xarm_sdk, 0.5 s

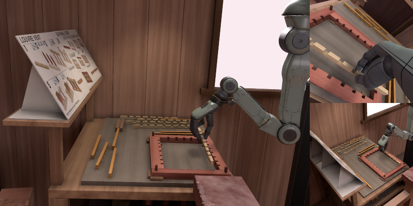R 435 -30 97, -9 0 -100, 100 -3 -9, 7, tips 20 43 148, 31 69 150, 8 69 150, -14 52 67. Base. Camera 764 1267 592, -8 -96 -26, -100 7 5
arm.set_servo_cartesian([434.8, -30.3, 97.5, -175.0, 0.0, 88.4])
arm.set_gripper_position(48)
arm.move_thumb(19.7, 43.4, 148.3)
arm.move_index(30.8, 69.4, 149.7)
arm.move_middle(7.9, 68.7, 149.6)
arm.move_ring(-13.5, 52.2, 67.0)
base.move(0.0, 0.0, 0.0)

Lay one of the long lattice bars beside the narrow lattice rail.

arm.set_servo_cartesian([433.9, -30.0, 78.0, -180.1, -1.4, 90.0])
arm.set_gripper_position(0)
arm.move_thumb(20.5, 52.9, 145.4)
arm.move_index(30.2, 65.1, 148.6)
arm.move_middle(8.3, 64.0, 148.3)
arm.move_ring(-13.5, 52.3, 67.0)
base.move(0.1, 0.0, 0.0)
